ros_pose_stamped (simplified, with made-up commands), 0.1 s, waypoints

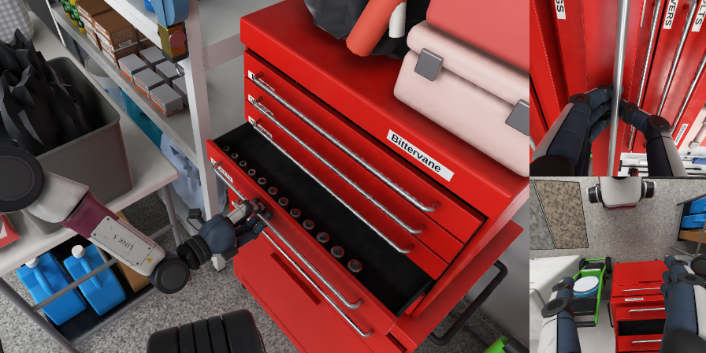R 458 -45 1168, 0 0 -100, 0 100 0, 126, tips 0 -75 145, 23 74 147, 0 74 147, -23 74 147. L 768 266 979, 100 0 0, 0 0 100, 0, tips 0 3 141, 23 -1 144, 0 -7 146, -23 -2 144. Camera 434 -119 1690, 43 48 -76, 77 -64 3
right_pose: {position: {x: 0.4580, y: -0.0450, z: 1.1679}, orientation: {x: 0.000, y: -1.000, z: 0.000, w: 0.001}}
right_gripper: {position: 0.1261}
right_thumb: {thumb_x: 0.0000, thumb_y: -0.0753, thumb_z: 0.1451}
right_index: {index_x: 0.0230, index_y: 0.0736, index_z: 0.1467}
right_middle: {middle_x: 0.0000, middle_y: 0.0736, middle_z: 0.1467}
right_ring: {ring_x: -0.0230, ring_y: 0.0736, ring_z: 0.1467}
left_pose: {position: {x: 0.7678, y: 0.2661, z: 0.9793}, orientation: {x: 0.500, y: 0.499, z: 0.500, w: 0.501}}
left_gripper: {position: 0.0000}
left_thumb: {thumb_x: 0.0000, thumb_y: 0.0031, thumb_z: 0.1412}
left_index: {index_x: 0.0230, index_y: -0.0014, index_z: 0.1441}
left_middle: {middle_x: 0.0000, middle_y: -0.0072, middle_z: 0.1459}
left_ring: {ring_x: -0.0230, ring_y: -0.0019, ring_z: 0.1437}

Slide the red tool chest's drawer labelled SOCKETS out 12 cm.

right_pose: {position: {x: 0.4579, y: -0.0448, z: 1.1681}, orientation: {x: 0.000, y: -1.000, z: 0.000, w: 0.000}}
left_pose: {position: {x: 0.7581, y: 0.2661, z: 0.9773}, orientation: {x: 0.504, y: 0.498, z: 0.500, w: 0.498}}
left_thumb: {thumb_x: 0.0000, thumb_y: -0.0179, thumb_z: 0.1261}
left_index: {index_x: 0.0230, index_y: 0.0091, index_z: 0.1383}
left_middle: {middle_x: 0.0000, middle_y: 0.0098, middle_z: 0.1381}
left_ring: {ring_x: -0.0230, ring_y: 0.0079, ring_z: 0.1386}
